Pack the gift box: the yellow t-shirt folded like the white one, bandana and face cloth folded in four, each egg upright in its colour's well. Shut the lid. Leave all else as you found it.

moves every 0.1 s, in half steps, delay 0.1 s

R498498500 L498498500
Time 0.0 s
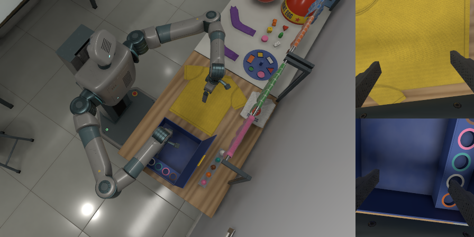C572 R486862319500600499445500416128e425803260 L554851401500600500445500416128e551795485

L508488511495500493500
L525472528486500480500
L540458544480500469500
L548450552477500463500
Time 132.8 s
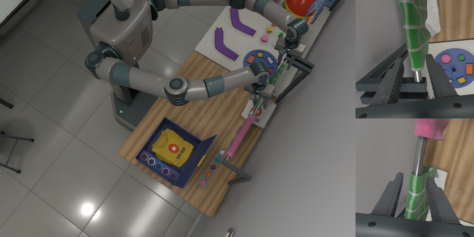C572 R609793359531593479422537550042e504741356 L644794414518598488418521554041e579748487

hold
hold
hold
L494498499
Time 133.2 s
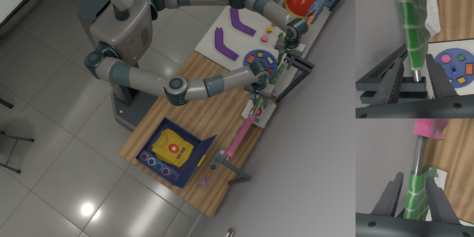C572 R608793359531593479422538550042e504741356 L644794414518598488418521554041e579748487

hold
hold
hold
hold
R496498499500500500496 L496498499500500500496
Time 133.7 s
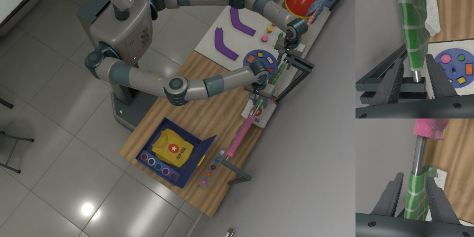C572 R608793359531593479422538550042e503741356 L643794414518598488418521554041e579748487

hold
R494498501500500500496 L496496499500500500496
R494498501
R494498501500500500496 L496496499500500500496
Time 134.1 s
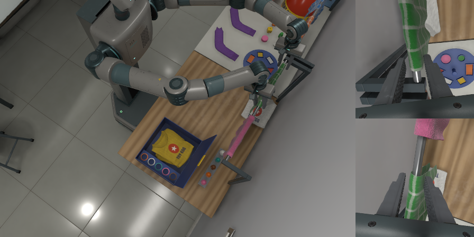C572 R608793359531593479422537550034e504741356 L644794414517598488418521554034e579748487

R496496499
R496496499500500498496 L494498501500500500496
hold
R496498499500500500496 L496498501500500500496
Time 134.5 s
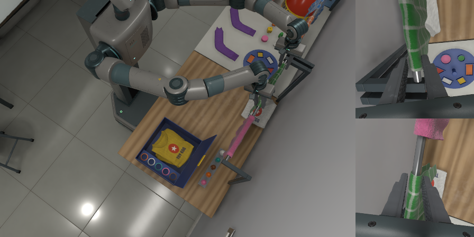C572 R608793359531593479422537550026e504741356 L644794414517598488418521554026e579748486

hold
R496498501500500500496 L496498499500500500496
hold
R496498499500500498496 L496498499500500500496
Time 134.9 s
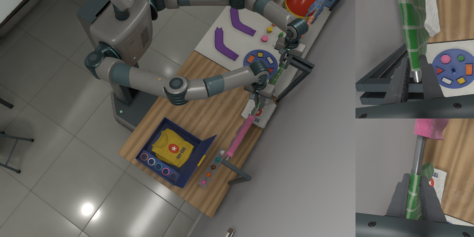C572 R608793359531593479422537550018e504741356 L643794414517598488418521554019e579748486

hold
hold
hold
hold
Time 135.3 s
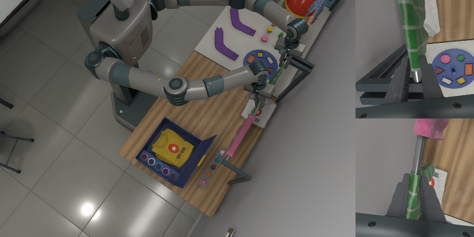C572 R608793359532593479422538550018e503741355 L643794414517598488418521554018e579748486

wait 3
R495498495
hold
hold
R493496495500500500500 L496496501
R493494497 L496494501
R493492497 L496492501
R491490497 L494490501
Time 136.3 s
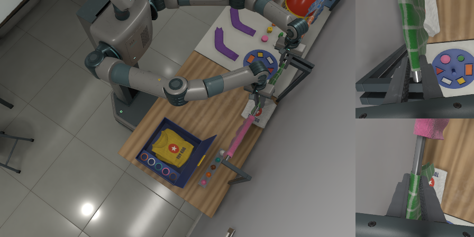C572 R608793359532593480422538550018e503741355 L643794414517598488418521554018e579748486

R491488497 L494488501
L494488501500500498506
R491486497 L494486501
R489484498
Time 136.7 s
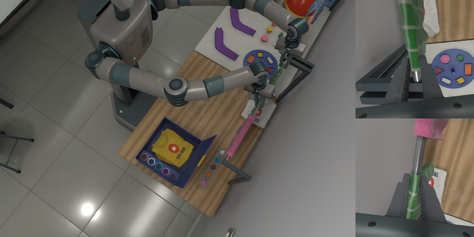C572 R608793359531593480422537551018e503741355 L643793414517598488418520554018e579748486

R490484500 L494484499e496490487
R492484499 L494484499
R492486499 L494484499
R492486501 L494486499
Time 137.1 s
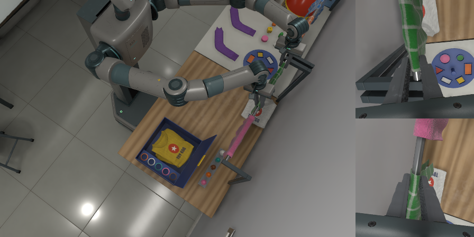C572 R608792359531593480422537551018e503740354 L643792414517598489418520554018e579747487

R494490501500500498496 L496494499500500498506
R496498501500500500496 L496496499
R496496501 L496496501500500500506
R496494501500500500497 L496494501
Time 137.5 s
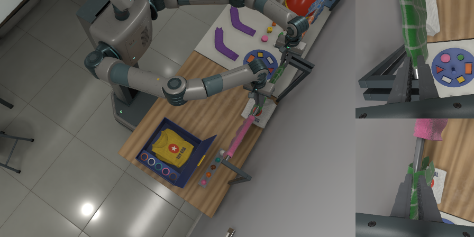C572 R607790359532593480422538551011e502739355 L643790414518598488418521554011e579746487

R496494501 L496494501500500500497
R496494499500500500497 L496492501
R492490501 L494488499
R490486502 L492484501
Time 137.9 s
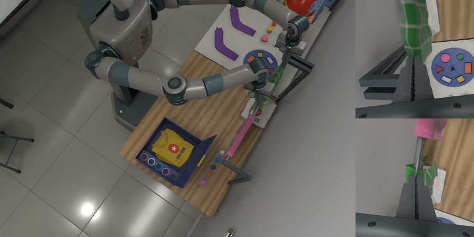C572 R607789359531593480422537551002e502739355 L643790414517598488418521554002e578745487

R489482504 L492480501
R490482502 L490480502
R492486501 L492484501
R494492501
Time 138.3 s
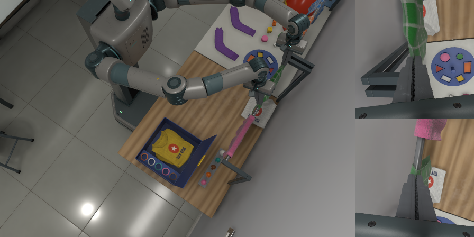C572 R606787360531593480422537551002e502737355 L643787414518598488418521554002e578744487

hold
hold
hold
hold
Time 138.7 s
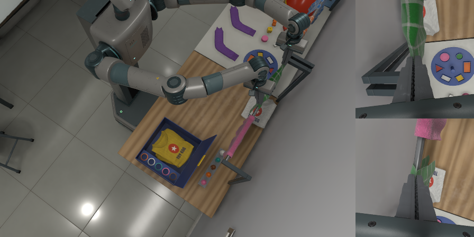C572 R606786360531593480422537551002e502737355 L642786415518598488418521554002e578744487

hold
R494498499
R492498501 L494496501
hold
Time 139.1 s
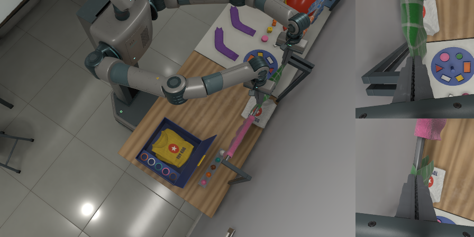C572 R606786360531593479422537551002e502737355 L642786415518598488418521554002e578744487

hold
hold
R496498499
hold
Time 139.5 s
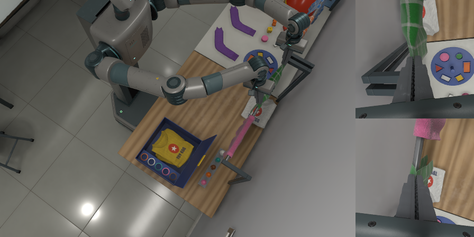C572 R606786360531593479422537550002e502737355 L642786415518598488418521554002e578744487

hold
hold
R490478502 L491478504
R485458505 L483460509500500498500
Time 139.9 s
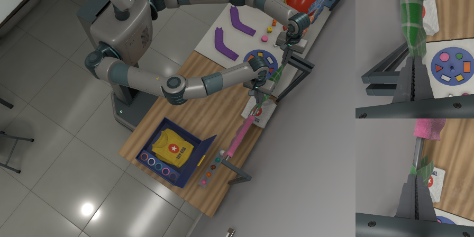C572 R606786360531593480422537551002e502737355 L642786415518598488418521554002e578744487

R477444510 L476444512497500496500
R472444513 L470444515
R470450515 L471450517497500496500
R470458514 L469458518
